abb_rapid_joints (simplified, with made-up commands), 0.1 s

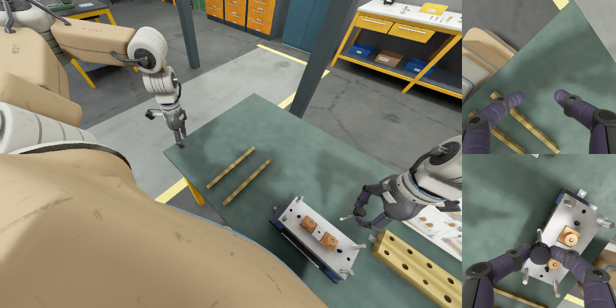R joints 111 19 -113 109 -69 13 -17, 361 -168 210, 0 0 -100, -96 -27 0, 18, tips 0 -16 145, 0 18 146. L joints 115 70 -123 123 -77 1 1, 287 418 171, 0 0 -100, 76 65 -1, 36, tips 0 27 146, 0 -26 147. Torso joints 613. Base. Head 35 55. Camera 75 44 632, 47 33 -82, 58 -82 0
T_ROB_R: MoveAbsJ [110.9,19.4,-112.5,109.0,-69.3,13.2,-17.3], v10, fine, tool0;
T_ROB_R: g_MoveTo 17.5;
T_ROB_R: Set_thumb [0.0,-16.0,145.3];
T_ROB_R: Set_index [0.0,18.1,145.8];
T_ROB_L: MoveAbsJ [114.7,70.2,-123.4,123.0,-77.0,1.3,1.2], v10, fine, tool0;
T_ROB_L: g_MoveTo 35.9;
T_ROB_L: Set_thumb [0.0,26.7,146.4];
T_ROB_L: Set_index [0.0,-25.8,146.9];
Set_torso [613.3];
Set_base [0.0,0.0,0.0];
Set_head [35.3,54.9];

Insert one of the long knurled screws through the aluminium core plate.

T_ROB_R: MoveAbsJ [110.0,10.6,-109.3,105.8,-69.8,14.4,-13.6], v400, fine, tool0;
T_ROB_R: g_MoveTo 2.6;
T_ROB_R: Set_thumb [0.0,3.0,136.8];
T_ROB_R: Set_index [0.0,-10.3,132.3];
T_ROB_L: g_MoveTo 36.6;
T_ROB_L: Set_thumb [0.0,26.2,146.1];
T_ROB_L: Set_index [0.0,-25.9,146.5];
